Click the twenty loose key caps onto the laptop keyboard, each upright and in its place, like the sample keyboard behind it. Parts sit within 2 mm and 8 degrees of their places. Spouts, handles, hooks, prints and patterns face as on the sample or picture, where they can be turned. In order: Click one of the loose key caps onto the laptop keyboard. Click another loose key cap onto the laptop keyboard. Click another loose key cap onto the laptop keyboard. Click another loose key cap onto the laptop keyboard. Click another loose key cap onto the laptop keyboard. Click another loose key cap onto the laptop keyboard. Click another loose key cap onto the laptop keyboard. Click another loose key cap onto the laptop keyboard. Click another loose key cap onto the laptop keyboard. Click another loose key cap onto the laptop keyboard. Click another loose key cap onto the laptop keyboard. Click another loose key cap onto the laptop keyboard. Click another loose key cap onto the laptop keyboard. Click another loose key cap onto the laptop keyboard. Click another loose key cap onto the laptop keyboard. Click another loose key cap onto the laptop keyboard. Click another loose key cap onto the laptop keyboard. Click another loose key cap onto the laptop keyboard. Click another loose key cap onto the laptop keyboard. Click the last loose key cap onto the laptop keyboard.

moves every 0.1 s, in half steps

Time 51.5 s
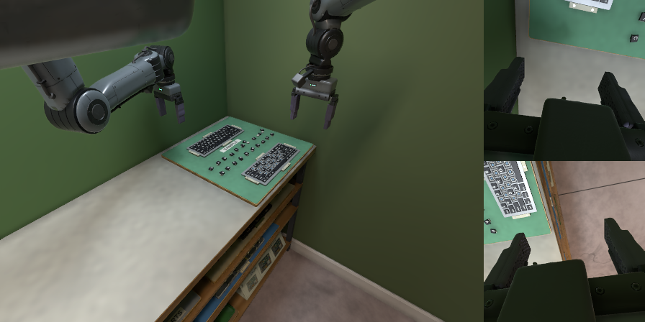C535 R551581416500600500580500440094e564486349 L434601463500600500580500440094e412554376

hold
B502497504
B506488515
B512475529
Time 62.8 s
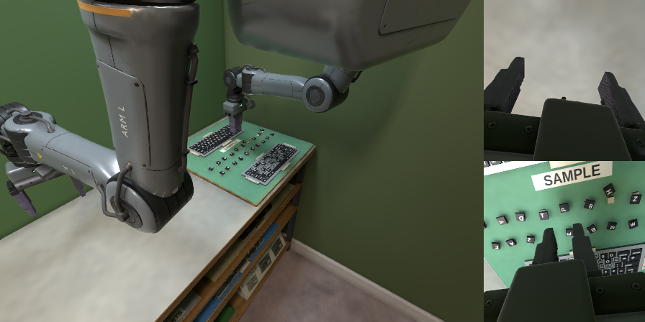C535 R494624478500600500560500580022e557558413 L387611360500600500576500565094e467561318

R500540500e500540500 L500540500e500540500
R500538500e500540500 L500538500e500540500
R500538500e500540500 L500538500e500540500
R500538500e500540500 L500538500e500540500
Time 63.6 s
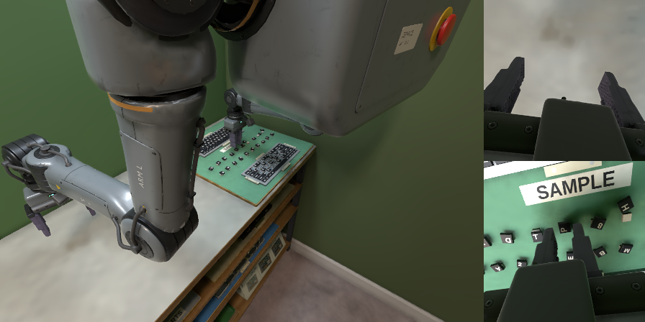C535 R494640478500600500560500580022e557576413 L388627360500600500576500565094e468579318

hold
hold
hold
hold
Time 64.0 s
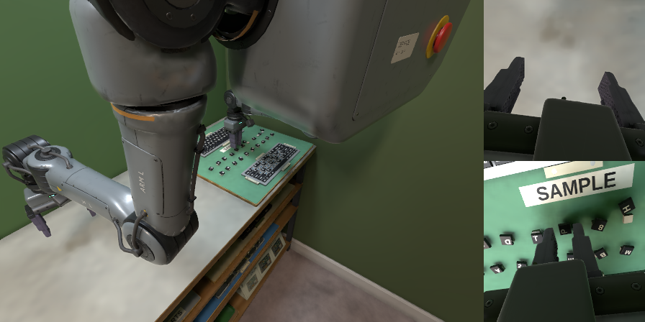C535 R494641478500600500560500580022e557577413 L387628360500600500576500565094e467580318

R502512499
R504524498
R504524498
R502516499
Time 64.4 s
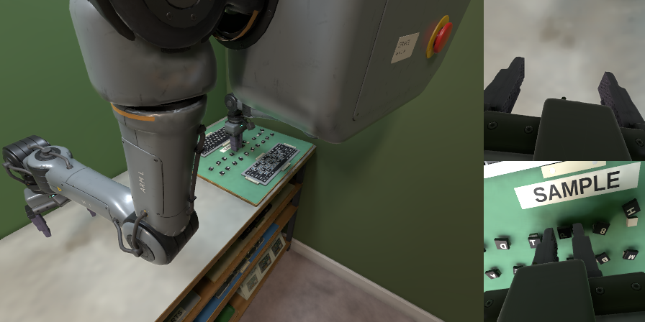C535 R495644477500600500560500580022e557577413 L387628360500600500576500565094e467580318

R498506501
hold
hold
R500500500498498501486
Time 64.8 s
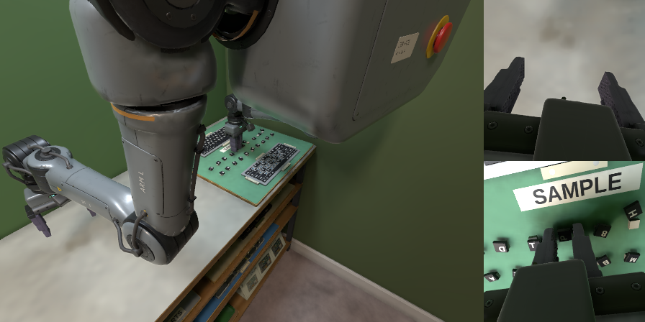C535 R495645477500600500560500580022e557577413 L387628360500600500576500565094e467580318

hold
R500500500500500500500
hold
hold
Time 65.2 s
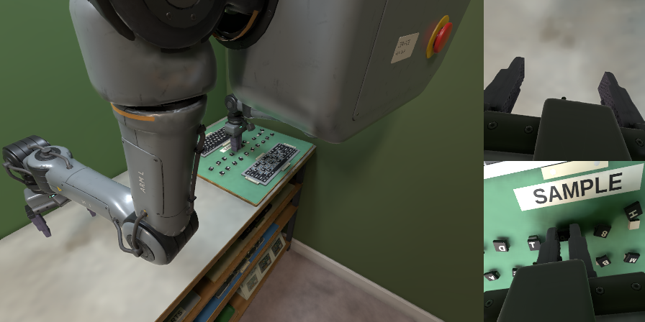C535 R495645477500600500559500581015e557577413 L387628360500600500576500565094e467580318

hold
R502488499500504500500
R506478499500510500500
R521478498500522500500
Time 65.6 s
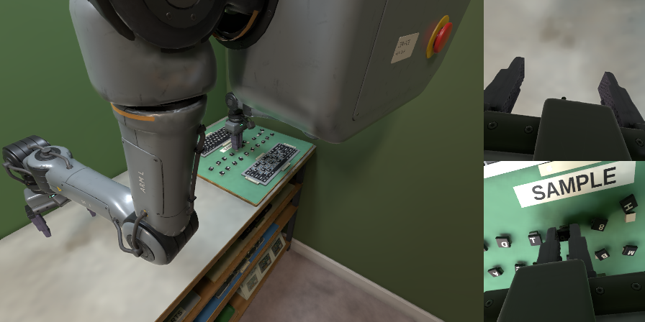C535 R496642477500600500564500577015e557577412 L387628360500600500576500565094e467580318

R543486497500534500500
R567490496500538500500
R584492494499538498500
R590494493499538498500
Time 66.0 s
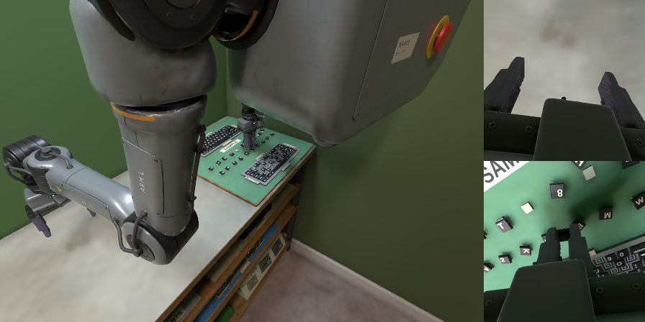C535 R511640476500600500583500556015e564580405 L387628360500600500576500565094e467580318

R590496493500538500500
R589500494500538500500
R587502495499538498500
R580504494499538498500
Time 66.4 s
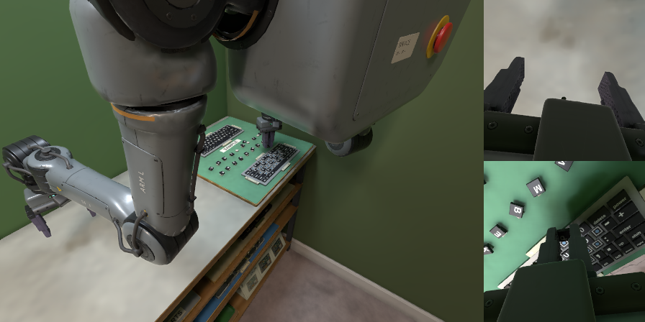C535 R531640475500600499596500529015e572581396 L387628360500600500576500565094e467580318

R569506495502540499500
R549508496502540499500
R530508498499540498500
R514504502500556500500
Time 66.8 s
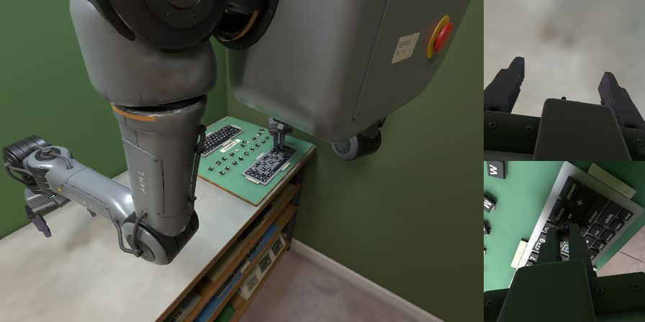C535 R540641474500600500600500497015e576582392 L387628360500600500576500565094e467580318

R505502502500576500500
R500500500500582500500
R500500500500576500500
R500500500500548500500
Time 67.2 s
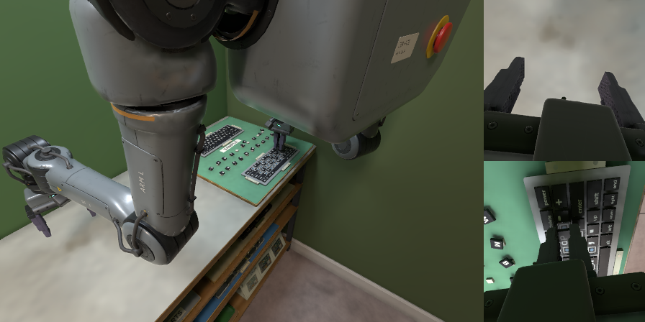C535 R541641474500600500582500443015e576582392 L387628360500600500576500565094e467580318

hold
hold
hold
R500510500
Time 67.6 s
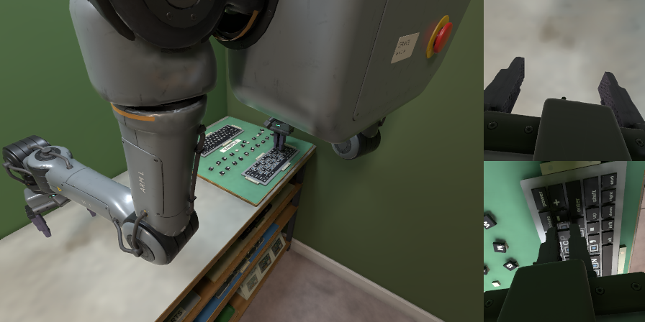C535 R541641474500600500581500441015e576582393 L387628360500600500576500565094e467580318

R499518498
R497516499
R498510501500500500510
R501506502500502500507
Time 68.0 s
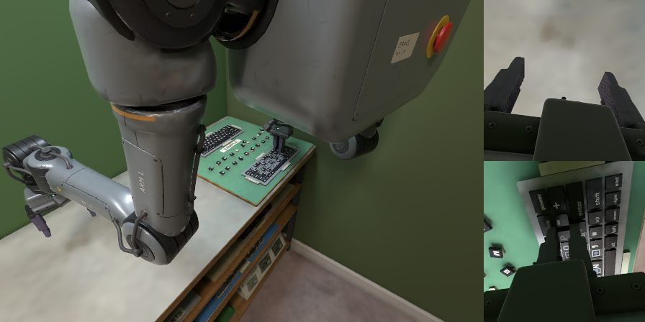C535 R540645474500600500581500441015e575582392 L387628360500600500576500565094e467580318

hold
hold
hold
hold
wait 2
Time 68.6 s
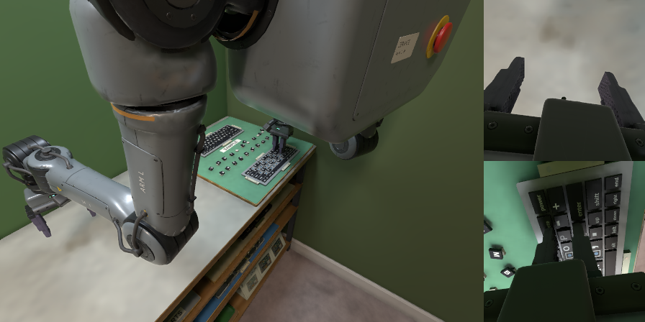C535 R541645474500600500580500440022e574582392 L387628360500600500576500565094e467580318

R498496501
R496492504
R487492511
R482498513
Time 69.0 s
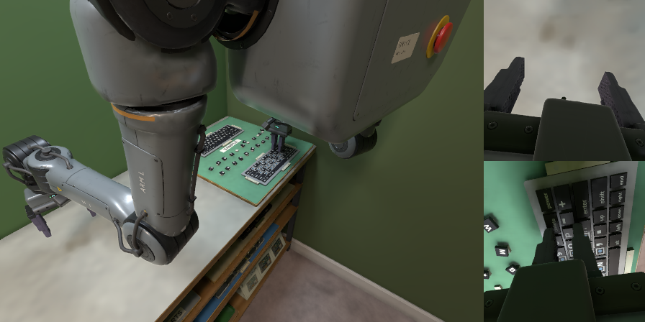C535 R539643476500600500580500440022e574582394 L387628360500600500576500565094e467580318

R487510509
R495518503
R500518500
R499520498
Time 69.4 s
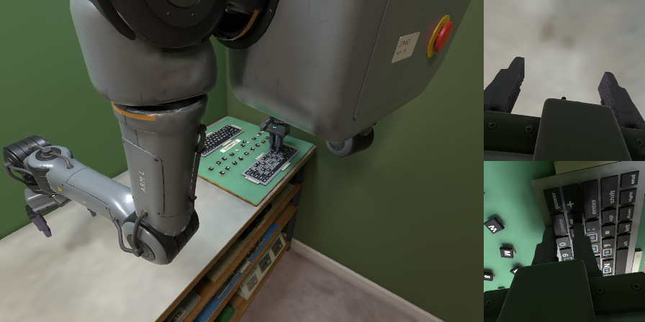C535 R537645477500600500580500440023e573581396 L388628360500600500576500565094e467580318

hold
R501520497500498500500
hold
hold
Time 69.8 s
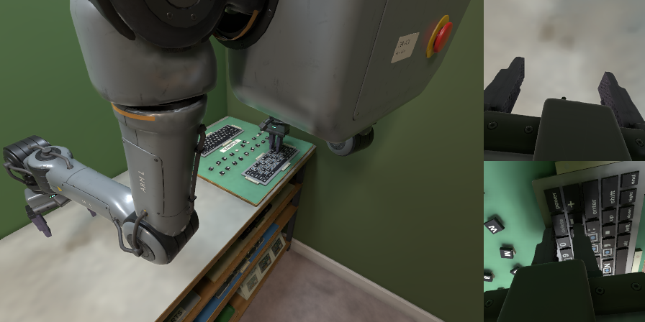C535 R537645477501600499580499441022e573581396 L387628360500600500576500565094e467580318

R499500498501498502500
R497482504499494503500
R491474522496488504500
R483478546493482504500
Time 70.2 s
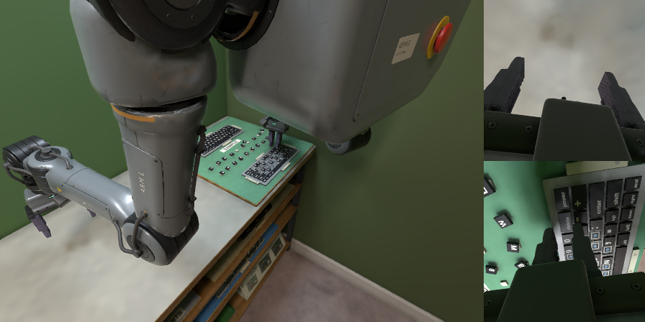C535 R536641480499600497584499446022e572581398 L388628360500600500576500565094e467580318

R471486568491480504500
R466490584491480504500
R462492590491480504500
R464496589491480504500
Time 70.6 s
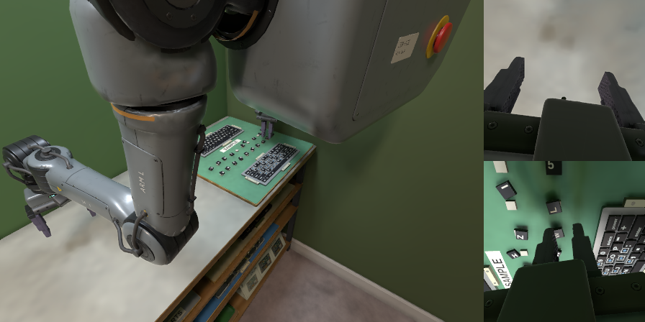C535 R528640498497599489591498460022e561576417 L387628360500600500576500565094e467580318

R468502580491480504500
R474504569491482504500
R479506548491482504500
R486508531492482506500
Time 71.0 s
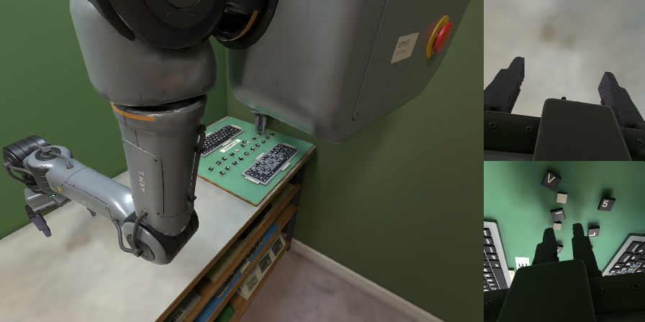C535 R523640512496598481596499474022e553564437 L387628360500600500576500565094e467580318

R495508513496488504500
hold
hold
hold
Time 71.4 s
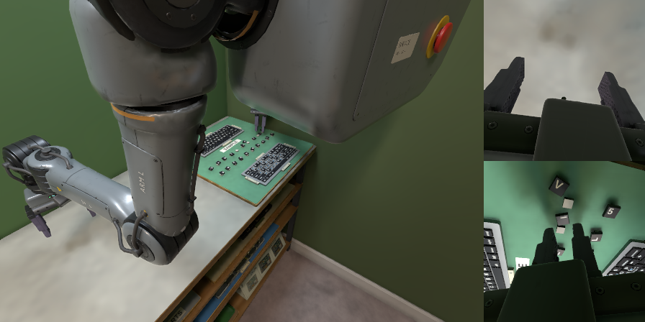C535 R522641512495598480597500477022e552561441 L387628360500600500576500565094e467580318

R499514498
R497526495
R499524494
R500514496
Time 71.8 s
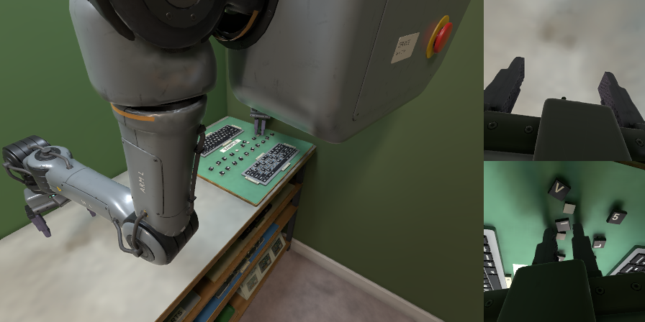C535 R522645511495598480597500477022e551560442 L387628360500600500576500565094e467580318

R500506500
hold
hold
R502500499500500500486
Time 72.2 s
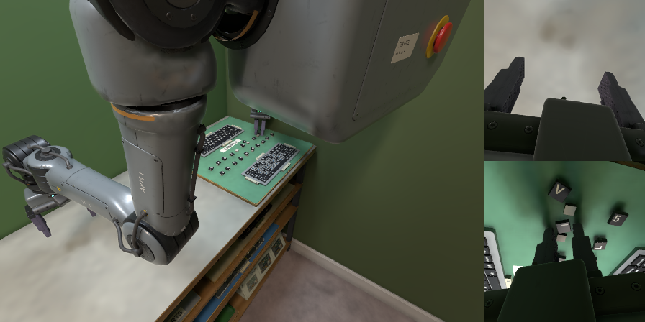C535 R522646512495598480597500477022e551560442 L387628360500600500576500565094e467580318

hold
hold
hold
hold
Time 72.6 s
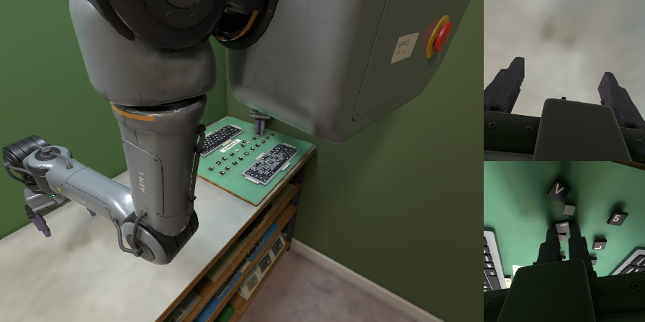C535 R522646511495598480597500477015e551560442 L387628360500600500576500565094e467580318

hold
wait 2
R501484502500498500500
R503470501504492500500
R507472483511480499500
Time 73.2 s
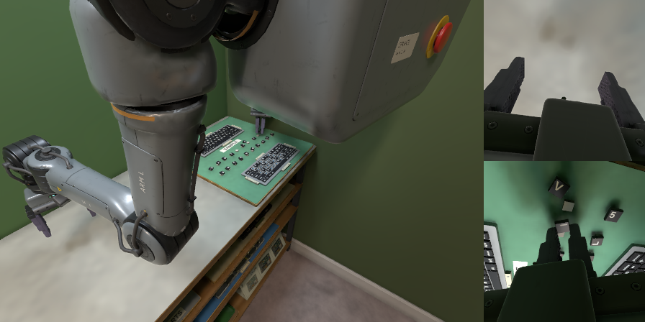C535 R523642512496598481598500480015e552562440 L387628360500600500576500565094e467580318

R513486458513470498500
R520492432514466497500
R525492419516464497500
R526494413513464496500
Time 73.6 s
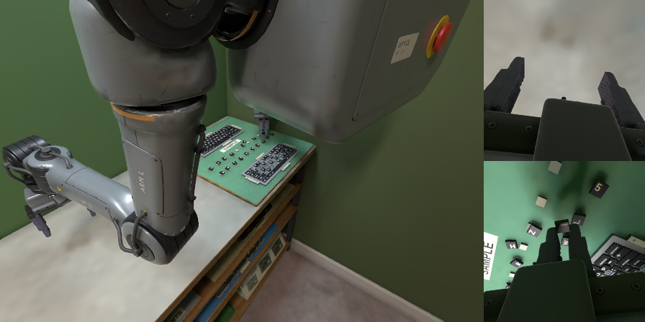C535 R527639499501600493600499504015e561575420 L387628360500600500576500565094e467580318

R528496412513464494500
R527498415514464493500
R527502415513464491500
R525506423512466492500
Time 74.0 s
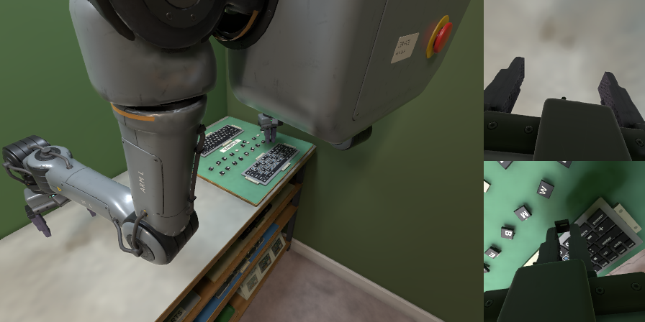C535 R533639480507600504595492530015e577581401 L387628360500600500576500565094e467580319

R520506437511466490500
R515508453511466490500
R510508471510460488500
R505504487501438488500
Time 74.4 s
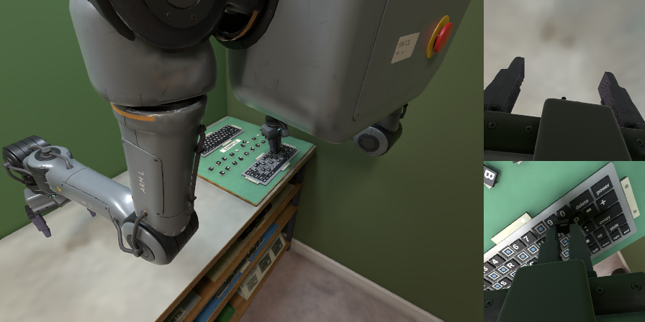C535 R536640469512598516582481554015e593580397 L387628360500600500576500565094e467580318

R501500497493416486500
R499502498488406484500
R500502500487402482500
R500500500488402484500
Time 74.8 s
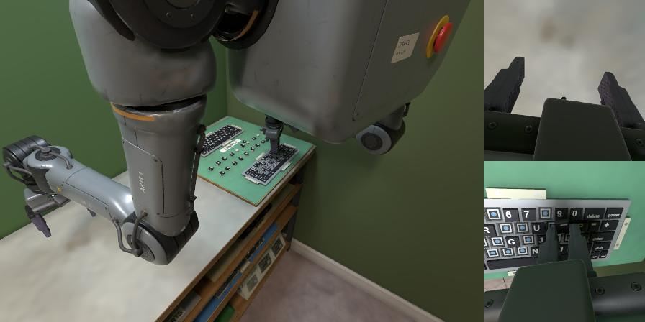C535 R536640469513598517526480595015e594579398 L387628360500600500576500565094e467580318

R500498500488404484500
R500500500488404484500
R498500501488402484500
R500500500487402482500
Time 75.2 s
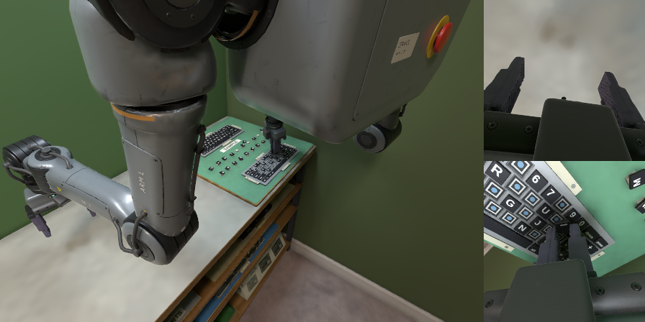C535 R536640469512598517453491588015e592580400 L387628360500600500576500565094e467580318

R500500500488410484500
R501500502491446491500
R500500500496482497500
hold
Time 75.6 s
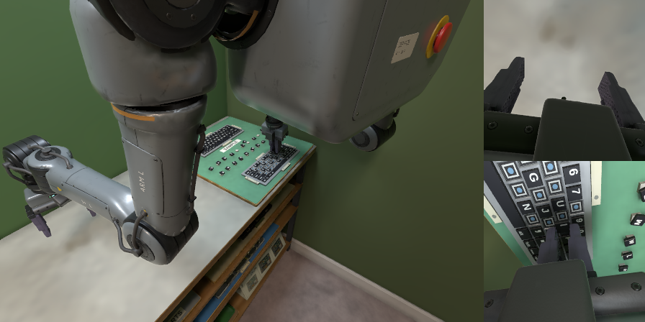C535 R536640469512598516420500559015e590580401 L387628360500600500576500565094e467580318

hold
R501510502502500499500
R501518502504500498500
R501516502
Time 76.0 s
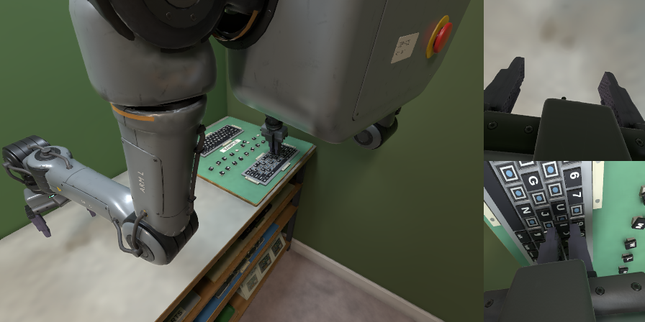C535 R536642469513598518419500559015e593579404 L387628360500600500576500565094e467580318

R500510500500500500510
R499506498500500500507
hold
hold
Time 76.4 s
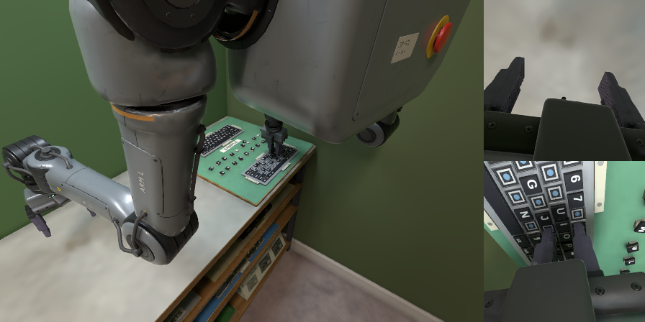C535 R537644469513597518419500559025e594578406 L387628360500600500576500565094e467580318

hold
hold
hold
hold
R497490499498500501500
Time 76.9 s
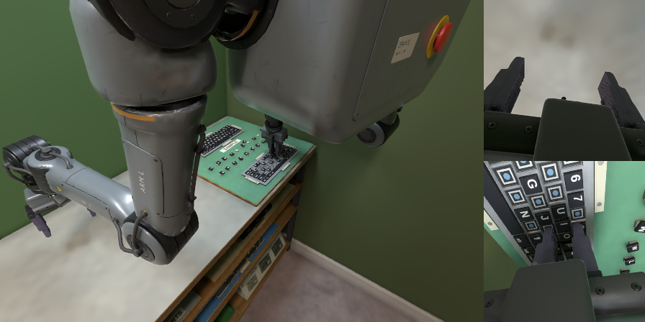C535 R537644469513597518419500559022e594578406 L387628360500600500576500565094e467580318

R495484498495500503500
R486490498488500508500
R479500502482500513500
R479508502479500517500
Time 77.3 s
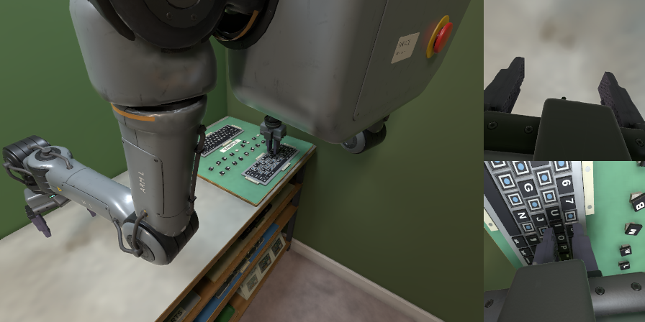C535 R533642469506600507419500559022e583581399 L387628360500600500576500565094e467580318

R485510501480500514500
R493516499488500508500
R497520499
R502518499500500500500
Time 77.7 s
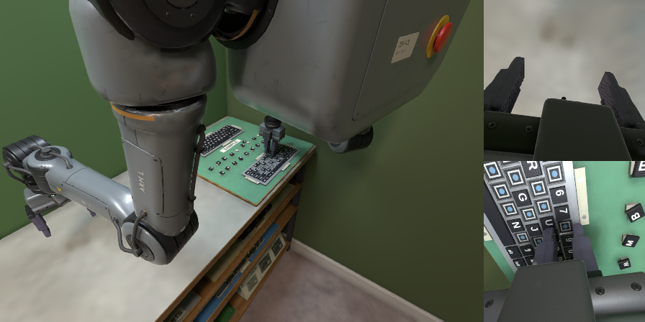C535 R531645469500600500419500559022e574581399 L387628360500600500576500565094e467580318

R504520498e520500517
Re522500518
hold
hold
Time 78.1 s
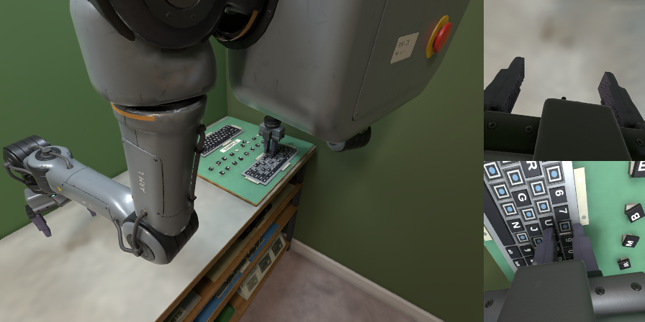C535 R531645469501600499419501559022e573581400 L387628360500600500576500565094e467580318

R502500499501502502500
R498482501501506502500
R484474512503512501500
R465478524502518499500
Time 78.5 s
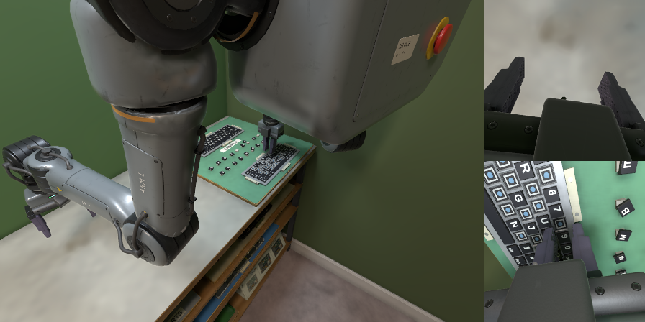C535 R529641470500600500424500565022e569581399 L387628360500600500576500565094e467580318

R445486534500520500500
R431490541500520500500
R426492543500522500500
R427496543502522499500
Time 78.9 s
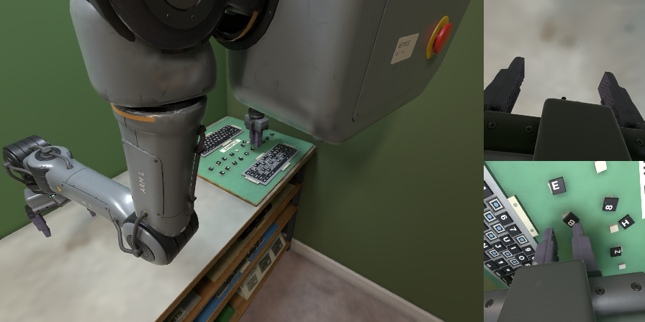C535 R514639479500600499435501576022e564579410 L387628360500600500576500565094e467580318

R436502538503522501500
R445504534501522502500
R459506525501520502500
R471508514500518500500
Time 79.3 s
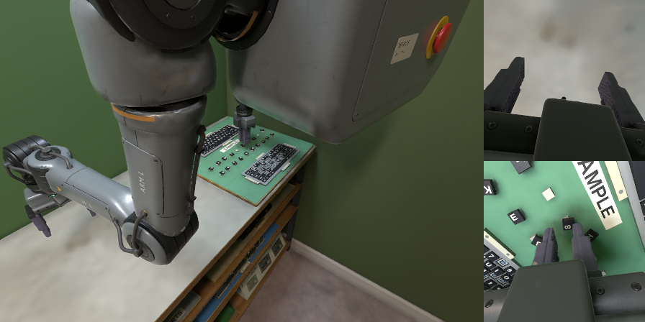C535 R503641486500600500448500585022e560575421 L387628360500600500576500565094e467580318

R487506506500512500500
hold
hold
hold
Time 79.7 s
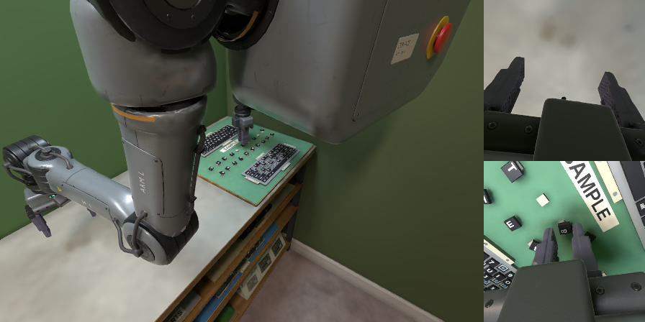C535 R502641486500600500451500587022e559574422 L387628360500600500576500565094e467580318

R500512500
R500522500
R500520500
R500512500
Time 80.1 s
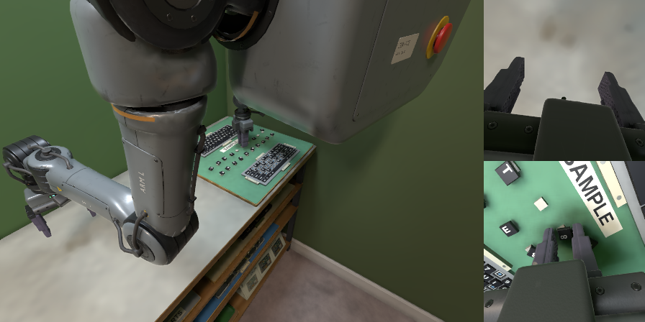C535 R502645486500600500451500587022e560574424 L387628360500600500576500565094e467580318

R500506500
hold
hold
R500500500500500500486
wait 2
